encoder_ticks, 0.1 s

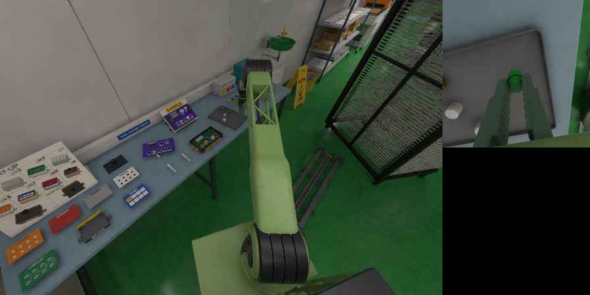R joints 19 72 60 0 48 34, 1051 -332 51, 1 0 -100, -80 -61 0, 17. Torso joints 816. Base. Camera 14 170 934, 63 -20 -75, -30 -95 0
2259,2866,2731,2050,2592,2435,17,816,0,0,2048

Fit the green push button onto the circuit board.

2243,2828,2806,2049,2556,2458,12,815,0,0,2048
